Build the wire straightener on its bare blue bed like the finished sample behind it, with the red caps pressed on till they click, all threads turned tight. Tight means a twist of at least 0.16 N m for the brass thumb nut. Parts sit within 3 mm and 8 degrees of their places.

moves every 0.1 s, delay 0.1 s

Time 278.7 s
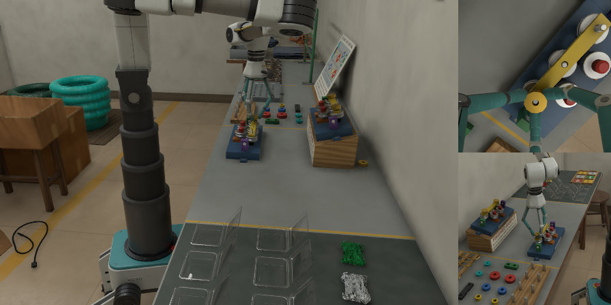C525 R521617571500600499401500517022t500483699i516509699m485509699e534523483

R499501499500573500500
R499501499500573499500
R498501499500573499500
R498501499500572499500
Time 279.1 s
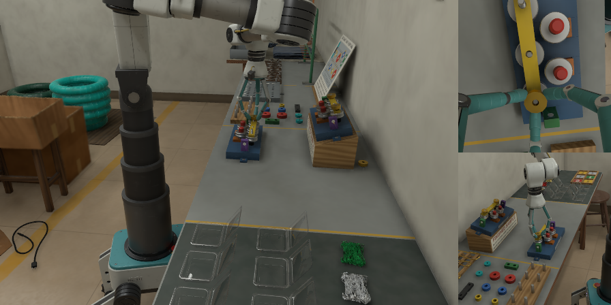C525 R521617570500600499447500585022t500483699i516509699m485510699e533528482

R498501499500572500500e495520494
R498501499500572500500
R498501500500573500500
R498501500500573499500t501519494i468484485m528484488
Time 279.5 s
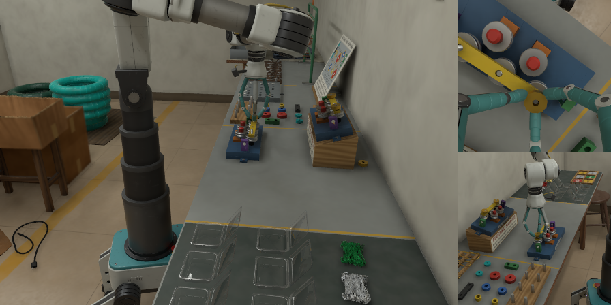C525 R521617570500600499526501597022t500483698i516509699m485510699e531535480

R498501500500573500500e492523496
R498501500500573500500
R498501500500573500500
R498501500500572500500e491523498
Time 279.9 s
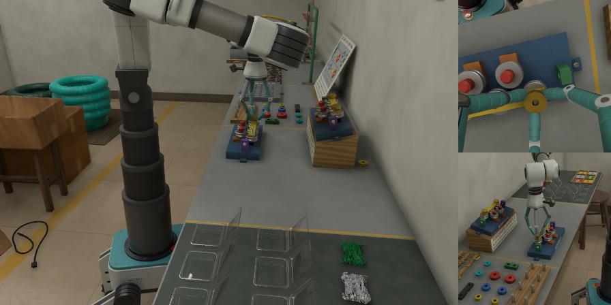C525 R521618570499600500589501545022t500483699i516510699m485509699e528543479

R498501500500572499500
R498501501500572500500
R498501501500573500500e487526499
R499501501500569500500
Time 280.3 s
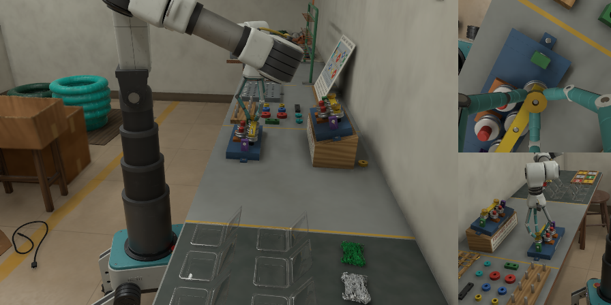C525 R521618570500600500594500465022t500483699i516509699m485509699e525551479

R499501500500550500500
hold
Rt501519493i468483485m529486487
hold
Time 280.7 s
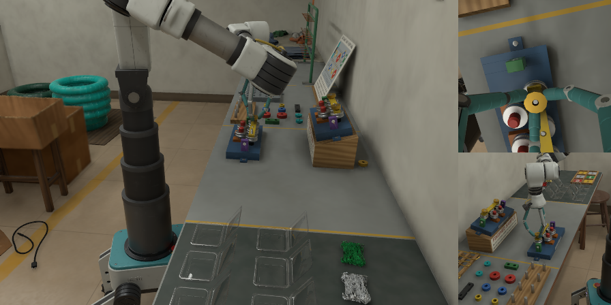C525 R521618571499600501563501422022t500483699i515509699m485509699e522555479

hold
R499501500500499500500t501515496i475487490m522489492
R499501500500494500500t500505499i491496498m508496498
R500501500499474500500t500499500i501500500m499500500
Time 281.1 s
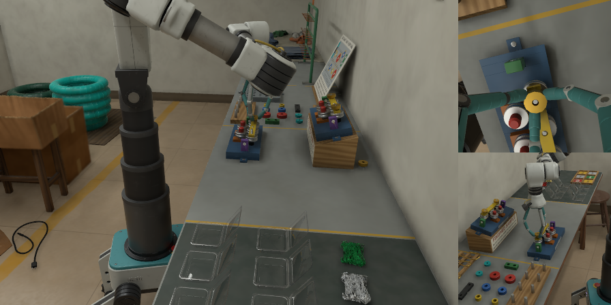C525 R521618571500600501563501423023t500483699i516509699m485509699e522555479

R499501500499453499500t500499500i501501500m499501500e510481498
R499501500499436499500t500499500i501500500m499501500
R499500500500430500500t500498500i502500500m499502500
R499499500500428500500t500497500i503500500m498502500
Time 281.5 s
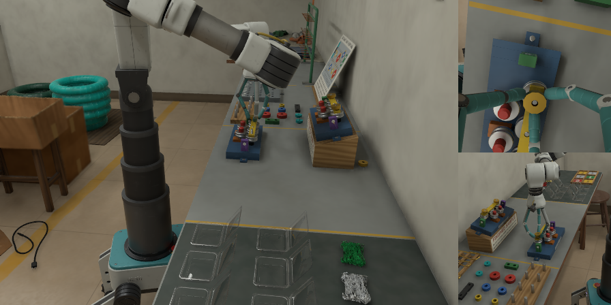C525 R521618570500600500597500474028t500480699i518511699m482510699e526549479

R499499500500428500500e511474499
R499499501500428500500t500498500i501501500m498501500
R499499501499428500500
R499499501499428500500t500499500i501501500
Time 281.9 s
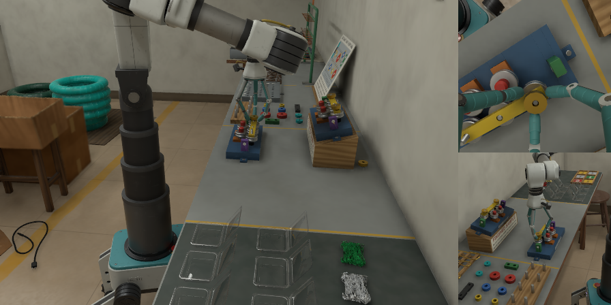C525 R521618570500600500584500554033t500477699i520512699m480512699e529541479

R499499501499428500500t500499500
R499499501500428500500m499500500e507478502
R499499500500428500500
R499499500500428500500
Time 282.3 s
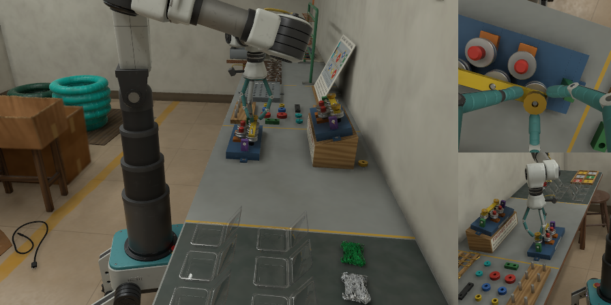C525 R521618570500600500516500599035t500476699i521512699m479512699e532533480

R499499501499428500500
R499499501499428500500
R499499501499428500500e505478504
R499499501500428500500
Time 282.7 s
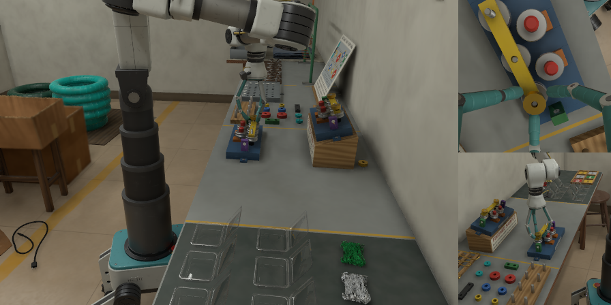C525 R521618570500600500438500578035t500476699i521512699m479512699e533527481

R499499500500428500500
R499499501500428500500
R499499500499428500500
R499499501499428500500e502482505
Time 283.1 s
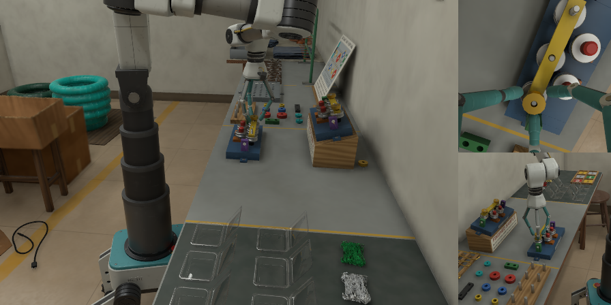C525 R521618570500600500400500506035t500476699i521512699m479512699e534521483

R499499501500428499500
R499499501500428500500
R499499500500432500500
R499499500500451500500
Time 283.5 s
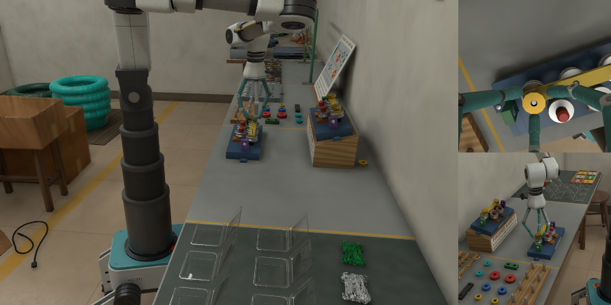C525 R521618570500600500428500431035t500476699i521512699m479512699e535515485

hold
R499500501500491500500
R499499501
hold
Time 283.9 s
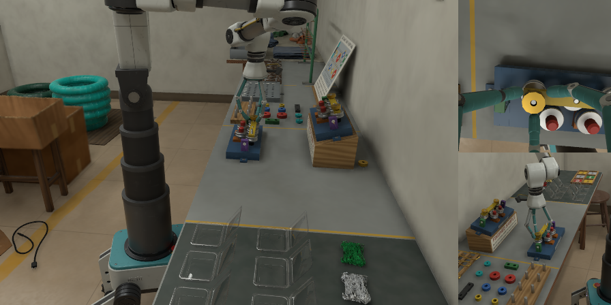C525 R521618570500600500446500416035t500476699i521512699m479512699e535514485

hold
R499499501500502500500t500504500i496498500m504498500
R499499501500503500500
R499500501500505500500t500504500i496498500m504498500
R499500500500505500500t500501500
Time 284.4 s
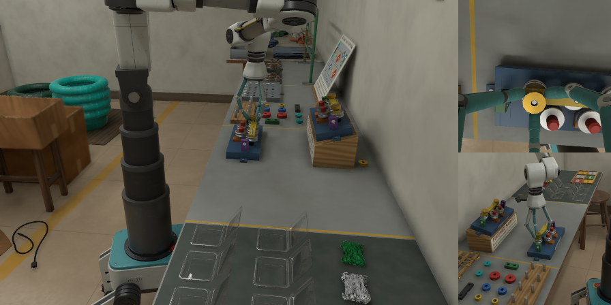C525 R521618570500600500444500417027t500480699i518510699m483510699e535514485

R499500500500505499500t500509497i488493496m511494496
R499499500500509499500t500518494i478487491m522487491
R499499501500527500500t500523492i473484488m528484488e500503499
R499498501500548500500m526484488
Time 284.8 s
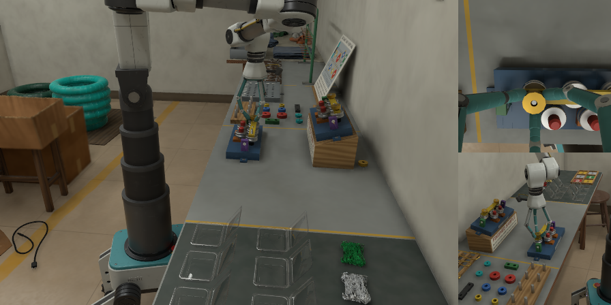C525 R521618570500600501434501425022t500482698i515509699m486510698e535515485

R499498500500564500500m524483488
R499498500500570500500t500521492m523483489
R499498500500572500500t500520493i475485489
R499498500500572500500e498515495
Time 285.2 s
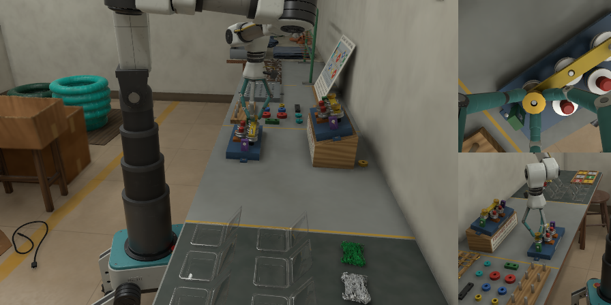C525 R521618570500600500400500491022t500482698i514509699m485509698e535520483

R499498500500573500500
R499498500500573500500
R499498500500573500500
R499498500500572500500e497516495
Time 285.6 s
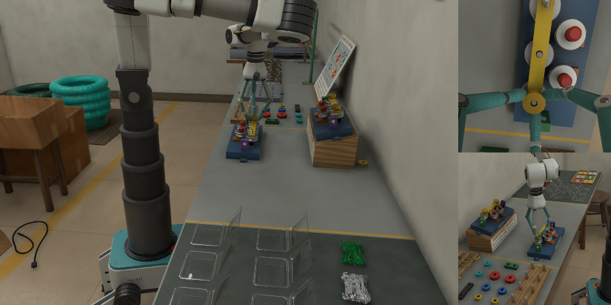C525 R521618571500600500427500569022t500482698i514509699m485509698e534526482

R499498500500572500500i477484489m523482489
R499497500500573500500
R499497500500573500500
R499497500500573500500
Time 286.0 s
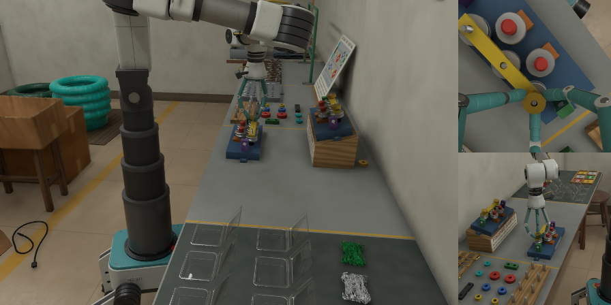C525 R521618571500600500503500600022t500482698i515509699m485509699e532532480

R499497500500572500500e494519496
R498497500500572500500
R498497500500572500500
R498497500500573500500e493520497
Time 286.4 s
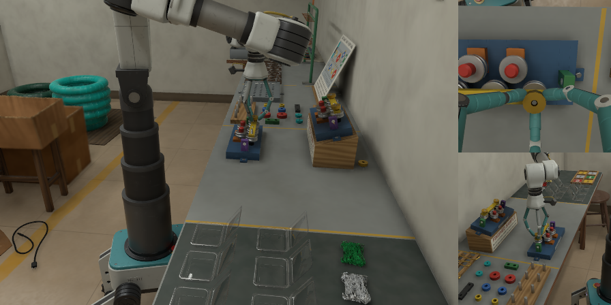C525 R521618571500600500576500565022t500482698i515509699m485509699e530539479

R498497500500573500500t500519493m522482489
R498497500500573500500
R498496500500572500500
R498496500500572500500t500520493i475484489m522481489e489523499
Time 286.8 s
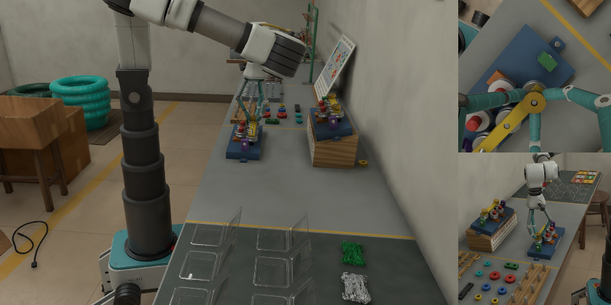C525 R521618570499600500599501486022t500482698i515509699m486509698e527547479

R498496500500572499500e489522500
R497496501500569499500e489521501
R498496501500550499500
R498496501
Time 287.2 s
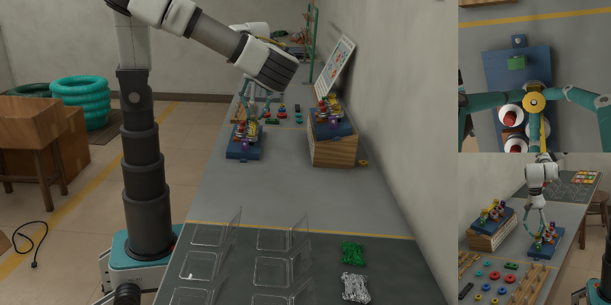C525 R521618570500600500561500421022t500481698i515508699m486508698e523554479

hold
hold
hold
R498496501500498500500t500516495i481489492m516486492
R498496501500493500500t500505499i494496498m505495498
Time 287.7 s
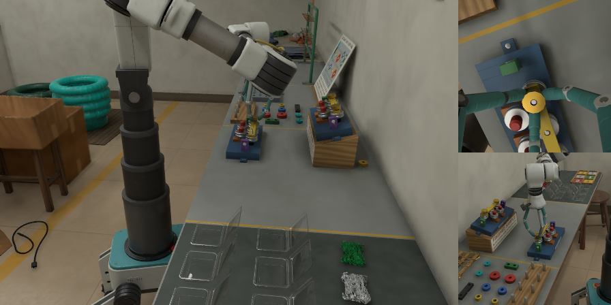C525 R521618570500600500554500416022t500481698i515508699m486508698e523555479

R498496501500473500500t500499500i501500500m499500500
R498497501500451500500t500499500i501500500m499501500
R498497501500435500500t500498500i501500500m499501500e513475498
R499499501500429500500t500498500i501499500m499501500
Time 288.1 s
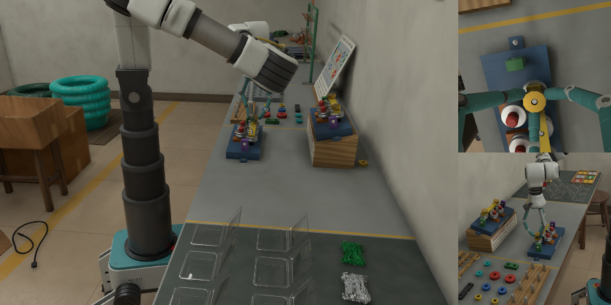C525 R521617570500600500580500440027t500479699i518511700m483509699e525551479

R499500500500427500500m499501500
R500500500499426500500i501500499
R499500500499426500500e510475501
R499499501499426500500t500501500
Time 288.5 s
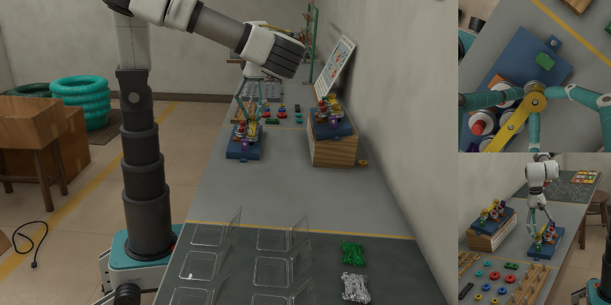C525 R521618570500600500598500520030t500478699i519511699m482510699e529542479

R499499501499426500500t500499500i502501500m498501500
R499499501500426500500t500499500
R499499501500426500500e507477501
R499499500500426500500t500499500m499501500
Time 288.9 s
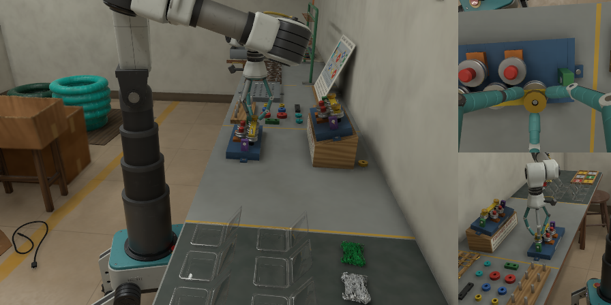C525 R521618570500600500549500587033t500477699i520511699m480511699e531535480

R499499500499426500500m499501500
R499499501499426500500i501501501
R499499501499426500500t500499501
R499499501499426500500e504480505
